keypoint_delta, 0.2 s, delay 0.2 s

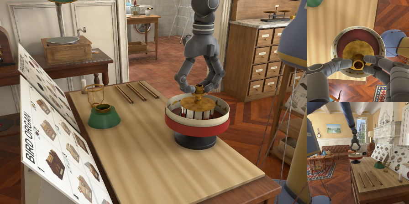R 141 306 748, 0 100 0, 89 0 45, 27, tips 0 -26 158, 15 24 160, -15 24 160. Camera 493, 0 42 91, 100 0 0

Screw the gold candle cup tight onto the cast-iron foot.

R502500499529500480469500519t500500500i500500500m500500500
